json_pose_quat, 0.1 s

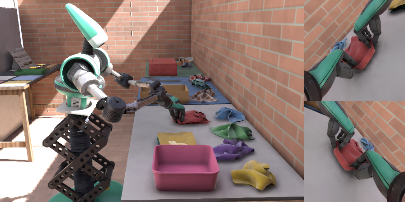R 566 -50 23, 18 13 -98, 80 57 22, 3, tips 16 35 126, 21 53 126, 4 53 127, -13 49 122, -28 49 109. L 557 60 21, 19 -9 -98, -88 43 -21, 3, tips 16 -36 125, 23 -54 127, 4 -54 126, -13 -49 123, -27 -49 109. Base. Camera 425 -1720 600, 0 96 -27, 100 0 -2
{"right": {"position": [0.566, -0.050, 0.023], "rotation": [0.050, 0.456, 0.883, 0.098], "gripper": 0.003, "thumb": [0.016, 0.035, 0.126], "index": [0.021, 0.053, 0.126], "middle": [0.004, 0.053, 0.127], "ring": [-0.013, 0.049, 0.122], "little": [-0.028, 0.049, 0.109]}, "left": {"position": [0.557, 0.060, 0.021], "rotation": [0.055, -0.527, 0.843, -0.091], "gripper": 0.003, "thumb": [0.016, -0.036, 0.125], "index": [0.023, -0.054, 0.127], "middle": [0.004, -0.054, 0.126], "ring": [-0.013, -0.049, 0.123], "little": [-0.027, -0.049, 0.109]}, "base": [0.000, 0.000, 0.000]}

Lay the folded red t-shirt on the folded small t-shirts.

{"right": {"position": [0.567, -0.050, 0.021], "rotation": [0.049, 0.457, 0.883, 0.096], "gripper": 0.000, "thumb": [0.020, 0.079, 0.103], "index": [0.019, 0.027, 0.114], "middle": [0.005, 0.039, 0.120], "ring": [-0.012, 0.047, 0.121]}, "left": {"position": [0.557, 0.061, 0.018], "rotation": [0.054, -0.527, 0.843, -0.088], "gripper": 0.000, "thumb": [0.021, -0.076, 0.104], "index": [0.018, -0.030, 0.115], "middle": [0.005, -0.042, 0.120], "ring": [-0.012, -0.047, 0.121]}}
